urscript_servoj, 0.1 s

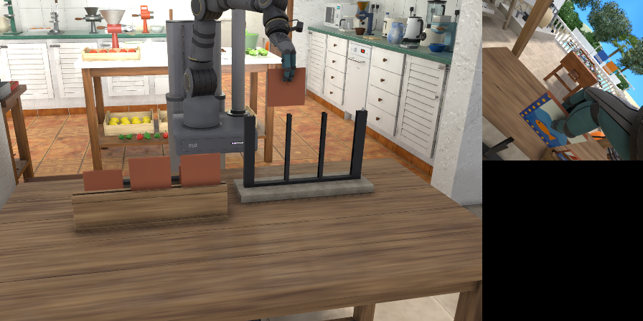R joints -14 6 14 87 -24 52 36, 508 182 1127, 5 0 -100, 100 1 5, 3, tips 14 30 104, 20 47 106, 6 46 105. Torso joints 514. Base. Camera 1632 -156 1339, -92 18 -36, 19 98 1
servoj([-0.2437, 0.1048, 0.2438, 1.5244, -0.4137, 0.9131, 0.6257])
rq_move(244)
set_thumb([0.014, 0.030, 0.104])
set_index([0.020, 0.047, 0.106])
set_middle([0.006, 0.046, 0.105])
set_torso([0.514])
set_base([0.000, 0.000, 0.0000])

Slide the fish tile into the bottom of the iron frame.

servoj([-0.4193, 0.2426, 0.3125, 1.3690, -0.5884, 1.0376, 0.8728])
rq_move(255)
set_thumb([0.015, 0.041, 0.100])
set_index([0.019, 0.040, 0.104])
set_middle([0.005, 0.041, 0.103])
set_base([0.000, 0.000, -0.0007])
